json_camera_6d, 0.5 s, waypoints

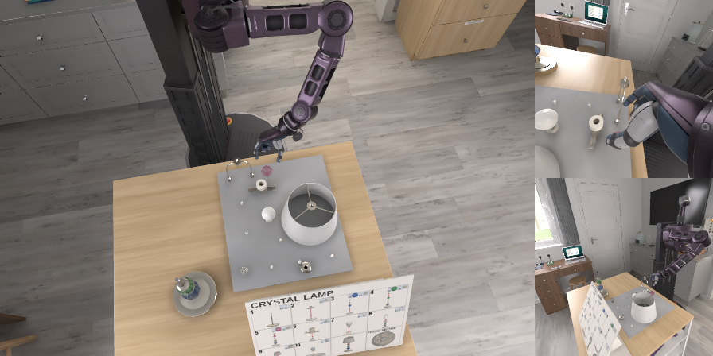R 1 -64 1251, -6 80 60, -99 -14 9, 38, tips 12 5 104, 12 74 105, 5 36 62, -8 34 56, -18 33 50. Base. Camera 1248, -3 -42 -91
{"arm": {"position": [0.001, -0.064, 1.251], "rotation": [-0.161, 0.588, -0.793, -0.985, -0.144, 0.094], "gripper": 0.038, "thumb": [0.012, 0.005, 0.104], "index": [0.012, 0.074, 0.105], "middle": [0.005, 0.036, 0.062], "ring": [-0.008, 0.034, 0.056], "little": [-0.018, 0.033, 0.050]}, "base": [0.000, 0.000, 0.000]}

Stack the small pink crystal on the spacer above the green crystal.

{"arm": {"position": [0.014, -0.086, 1.321], "rotation": [-0.375, 0.544, -0.750, -0.913, -0.358, 0.197], "gripper": 0.038, "thumb": [0.012, 0.005, 0.104], "index": [0.012, 0.074, 0.105], "middle": [0.005, 0.037, 0.062], "ring": [-0.008, 0.034, 0.055], "little": [-0.018, 0.032, 0.049]}, "base": [0.001, 0.000, 0.001]}
